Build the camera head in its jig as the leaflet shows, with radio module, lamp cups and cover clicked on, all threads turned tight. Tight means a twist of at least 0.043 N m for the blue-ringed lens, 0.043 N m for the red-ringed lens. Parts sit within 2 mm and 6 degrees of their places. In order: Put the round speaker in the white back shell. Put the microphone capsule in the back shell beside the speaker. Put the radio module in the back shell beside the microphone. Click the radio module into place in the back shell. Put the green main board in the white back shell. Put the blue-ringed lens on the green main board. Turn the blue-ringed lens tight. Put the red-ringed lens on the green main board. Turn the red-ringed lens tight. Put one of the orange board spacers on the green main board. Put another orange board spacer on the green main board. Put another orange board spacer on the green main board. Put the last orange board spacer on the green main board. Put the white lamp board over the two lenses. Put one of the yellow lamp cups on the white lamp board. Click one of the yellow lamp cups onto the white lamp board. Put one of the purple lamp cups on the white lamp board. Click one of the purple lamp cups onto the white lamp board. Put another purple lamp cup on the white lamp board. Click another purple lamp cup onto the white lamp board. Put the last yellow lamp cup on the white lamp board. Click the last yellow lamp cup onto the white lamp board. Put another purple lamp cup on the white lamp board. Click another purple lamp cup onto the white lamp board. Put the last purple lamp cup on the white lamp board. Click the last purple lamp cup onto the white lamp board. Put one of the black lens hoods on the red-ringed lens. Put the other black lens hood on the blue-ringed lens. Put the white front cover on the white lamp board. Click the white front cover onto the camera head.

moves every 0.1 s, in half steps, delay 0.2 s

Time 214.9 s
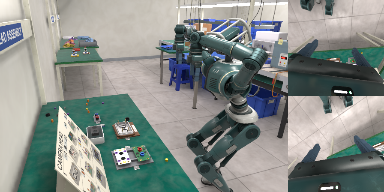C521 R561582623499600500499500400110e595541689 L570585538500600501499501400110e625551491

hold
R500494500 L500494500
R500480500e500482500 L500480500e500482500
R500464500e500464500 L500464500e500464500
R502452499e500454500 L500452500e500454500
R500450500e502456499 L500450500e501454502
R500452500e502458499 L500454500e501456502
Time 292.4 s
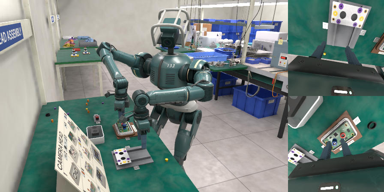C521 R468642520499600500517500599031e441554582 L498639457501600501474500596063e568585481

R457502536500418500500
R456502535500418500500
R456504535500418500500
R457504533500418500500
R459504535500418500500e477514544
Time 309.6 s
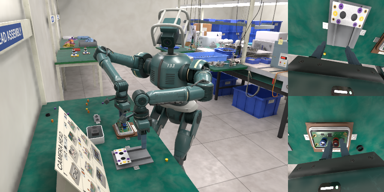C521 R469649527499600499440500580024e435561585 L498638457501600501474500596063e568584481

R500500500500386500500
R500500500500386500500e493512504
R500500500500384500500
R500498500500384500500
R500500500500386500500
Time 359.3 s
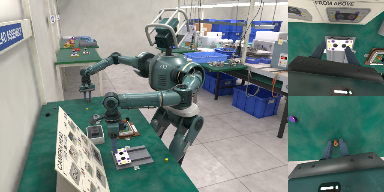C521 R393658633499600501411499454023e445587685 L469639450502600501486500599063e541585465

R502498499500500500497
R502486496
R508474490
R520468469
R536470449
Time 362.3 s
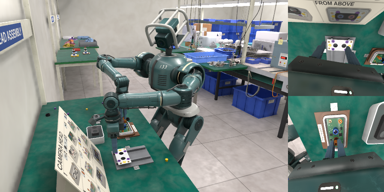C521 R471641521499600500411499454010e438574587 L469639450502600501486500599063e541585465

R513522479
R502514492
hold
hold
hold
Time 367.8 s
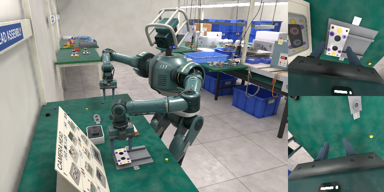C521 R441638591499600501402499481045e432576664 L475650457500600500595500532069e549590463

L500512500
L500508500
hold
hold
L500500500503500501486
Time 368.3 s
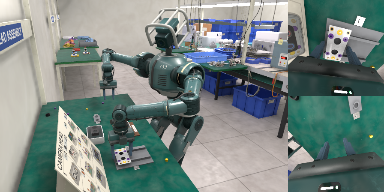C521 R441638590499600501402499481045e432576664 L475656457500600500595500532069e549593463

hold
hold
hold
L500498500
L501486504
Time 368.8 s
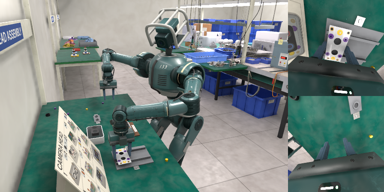C521 R441638590499600501402499481045e432576664 L475656457500600501595500532058e549593463

L499474513498500501497
L498466537498500501497
L496464563499500498497
L494468588500500500497
L494476603500500500497e483484504
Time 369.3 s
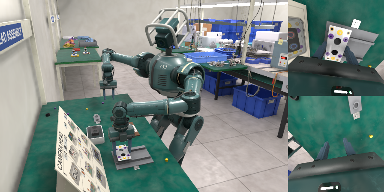C521 R441638590499600501402499481045e432576664 L475652460499600501595500532058e550591463

L496480609500500500497
L494482610502500499497
L495484612502500499497
L494482610500500500497
L494484610500500500497
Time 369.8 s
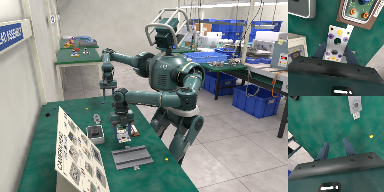C521 R441638590499600501402499481045e432576664 L473645487500600500595500532057e544588464

L495488607502500499497
L496498594
L496506577
L497516550
L500520524e486500507
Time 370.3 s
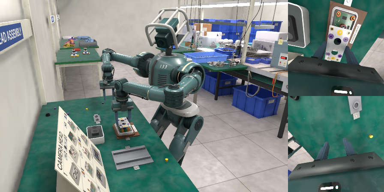C521 R441638591499600501402499481045e432576664 L472642515501600500595499532057e531587470

L500514507e498500501
R500500500
hold
hold
hold
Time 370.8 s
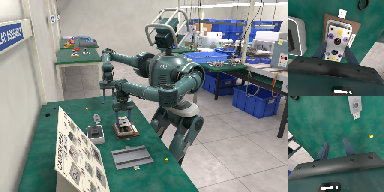C521 R441638590499600501402499481045e432576664 L471645522501600501595499532057e527588472

L500500500
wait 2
L500504500501500502500
L500508500
L500510500
L500510500
L498514501
L500518500
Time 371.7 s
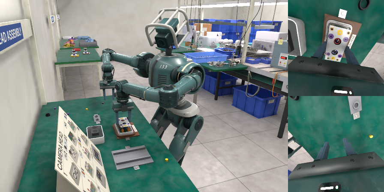C521 R441638590499600501402499481045e432576664 L471647521500600501595499532057e527589472

L500516500
L500510500
hold
hold
L500502500500500500510
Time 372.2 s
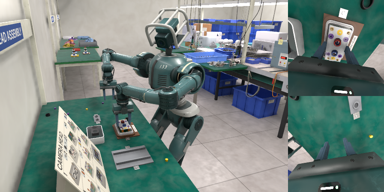C521 R441638590499600501402499481045e432576664 L471650522500600501595499532058e527590472

L500502500500500500504
L500494500
L500480500
L506466494500500500462
L512462485
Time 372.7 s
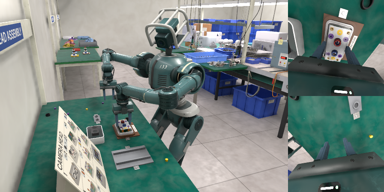C521 R441639590499600501402499481045e432576664 L471649522501600501595499532061e527590472

L522466471
L535476455500498500500
L547486442
L557496428500498500500
L563504419
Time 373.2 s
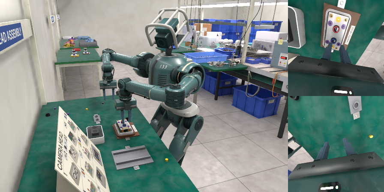C521 R441639591499600501402499481045e432576664 L477641514500600501594499533023e534586468

L567512417499498498500
L567514417
L567514417499498498500
L567512417e604498493
L567512417500498500500e598496502
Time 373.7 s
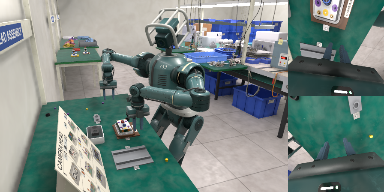C521 R441638590499600501402499481045e432576664 L493643495500600501594499534023e559588461

L567512417
L568514415499498498500
L567514417
L565516418499498498500
L560522424
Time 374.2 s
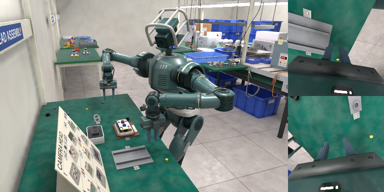C521 R441638590499600501402499481045e432576664 L513647471500600501593500536023e585588462

L550528435500498500500
L535530455
L519526475
L508518490
L503508498
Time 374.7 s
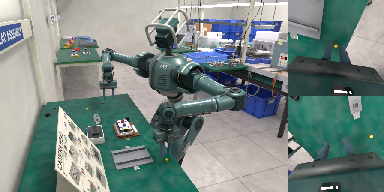C521 R441638590499600501402499481045e432576664 L526653455500600501593500537023e598589466

L500502500
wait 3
L500500500
hold
hold
L500508500
L500514500
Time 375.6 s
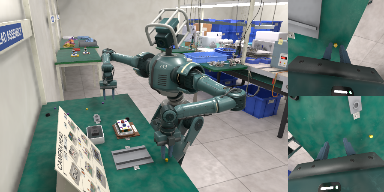C521 R441638590499600501402499481045e432576664 L526655454500600501593500537023e599589467

L498516501
L498514501
L500510500
L500508500
L500504500
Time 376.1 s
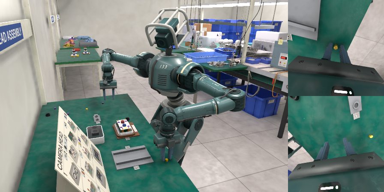C521 R441638590499600501402499481045e432576664 L526658454500600501593500537023e598590466

hold
L500500500500498500486
hold
hold
hold
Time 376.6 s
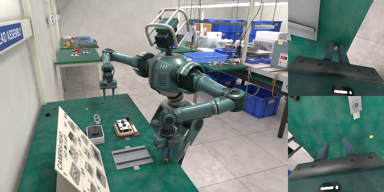C521 R441638590499600501402499481045e432576664 L526659454500600501593500538013e598590466

L500498500
L498486504
L492474510498496501500
L478468529498490501500
L463468549500486500500
L448472569500484500500e452494482
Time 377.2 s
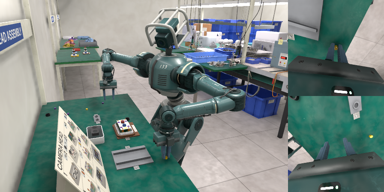C521 R441638590499600501402499481045e432576664 L525655456499600500592500540012e598590466

L439478582500480500500e441492480
L437482586500478500500
L437484588500480500500
L435484590500480500500
L435486590501478502500
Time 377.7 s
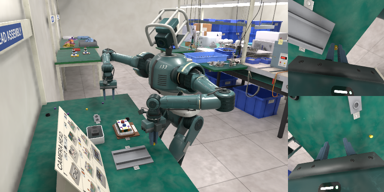C521 R441638591499600501402499481045e432576664 L510649475500600500584500555012e585588462

L434486588501478502500
L437486588503478501500e398494506
L435486587500478500500e394490514
L435486587500480500500e394490521
L437486588501480502500
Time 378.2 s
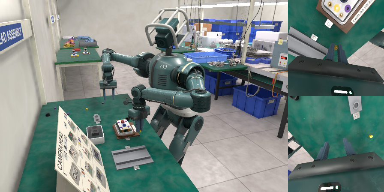C521 R441638590499600501402499481045e432576664 L493645499500600501572499569012e560588461

L434484588501478502500
L435486587501478502500
L437490586500480500500
L446500575500484500500
L458510560501486502500
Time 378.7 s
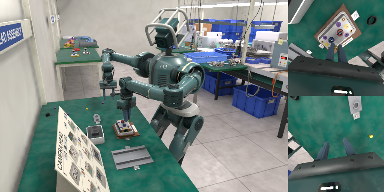C521 R441638590499600501402499481045e432576664 L475641522500600500557499582012e532587469

L474520537501490502500
L487522516500494500500
L494514506
L498504501
L500500500501500502500
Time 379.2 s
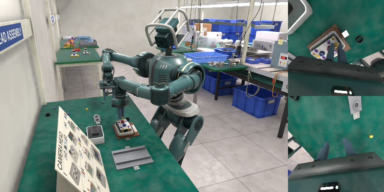C521 R441638590499600501402499481045e432576664 L467645533501600500549499587012e518588479

hold
hold
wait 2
L500504500
L500506500502500499500
L500508500
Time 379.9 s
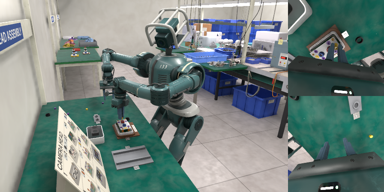C521 R441638590499600501402499481045e432576664 L467645533500600501549499587012e518589479

L499508498
L499508498
L500508500
L500506500
L500506500
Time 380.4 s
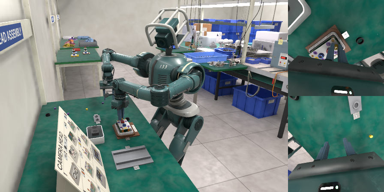C521 R441638590499600501402499481045e432576664 L467647533501600501549498587012e518590479

hold
hold
L500502500500500500505
hold
L500502500
hold
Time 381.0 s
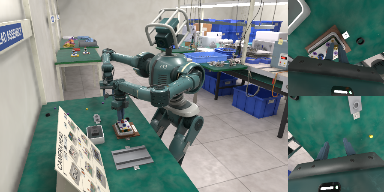C521 R441638590499600501402499481045e432576664 L467648533501600501549499587017e518590479

L500498500
L500488500
L500478500
L500482500500498500500
L500492500
hold
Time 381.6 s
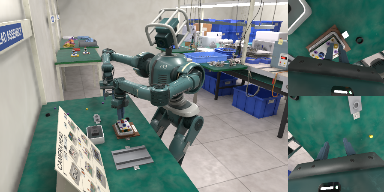C521 R441638590499600501402499481045e432576664 L467645533500600501549499587017e518589479

hold
L500500500498500501483
hold
hold
hold
hold
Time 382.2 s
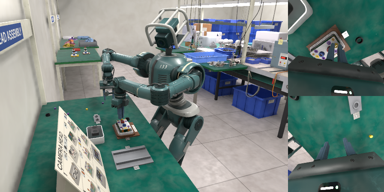C521 R441638590499600501402499481045e432576664 L467645533500600501548499588010e518589479

hold
L500504500
L500510500
L500516500
L500520500
